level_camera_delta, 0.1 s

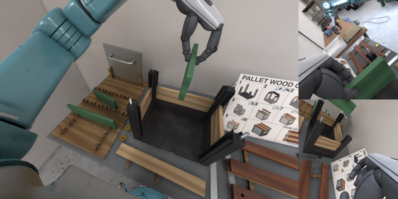R 573 221 32, 0 100 0, -49 0 87, 19, tips 17 23 106, 17 71 107, 6 44 74. L 118 150 282, 0 100 0, -94 0 35, 9, tips 15 -36 124, 23 -60 125, 7 -60 125. Base. Head 20 49. Camera 560, 0 75 66, 100 0 0

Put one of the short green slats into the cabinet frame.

R500500500500500500501t500500500i500500500m500500500 L550508481500500499491t502483494i499509497m499509496 B500500500 E499500
